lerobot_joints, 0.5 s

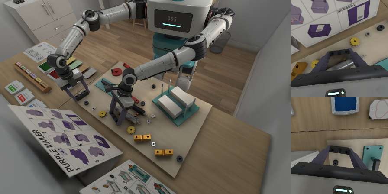R joints 96 36 -114 44 -72 79 -62, 608 -398 42, 0 0 -100, -93 37 0, 79. L joints 93 -10 -113 46 -87 48 32, 657 -116 46, 44 -25 -86, -49 -87 0, 79. Torso joints 308. Base. Camera 877 203 681, -52 -29 -81, -42 91 -5
{"right_j1.pos": 95.8, "right_j2.pos": 35.8, "right_j3.pos": -114.3, "right_j4.pos": 44.3, "right_j5.pos": -71.6, "right_j6.pos": 79.1, "right_j7.pos": -62.4, "right_grip.pos": 62, "left_j1.pos": 92.7, "left_j2.pos": -10.0, "left_j3.pos": -113.0, "left_j4.pos": 45.8, "left_j5.pos": -87.2, "left_j6.pos": 48.3, "left_j7.pos": 31.6, "left_grip.pos": 62, "t1.pos": 308.0, "forward.pos": 0.0, "left.pos": 0.0, "turn_left.pos": 0.0}

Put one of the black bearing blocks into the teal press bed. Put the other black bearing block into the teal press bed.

{"right_j1.pos": 98.2, "right_j2.pos": 36.6, "right_j3.pos": -114.1, "right_j4.pos": 46.6, "right_j5.pos": -71.9, "right_j6.pos": 80.8, "right_j7.pos": -60.9, "right_grip.pos": 54, "left_j1.pos": 94.9, "left_j2.pos": -8.8, "left_j3.pos": -111.8, "left_j4.pos": 47.8, "left_j5.pos": -86.3, "left_j6.pos": 50.0, "left_j7.pos": 31.4, "left_grip.pos": 54, "t1.pos": 308.1, "forward.pos": 0.0, "left.pos": 0.1, "turn_left.pos": 0.0}
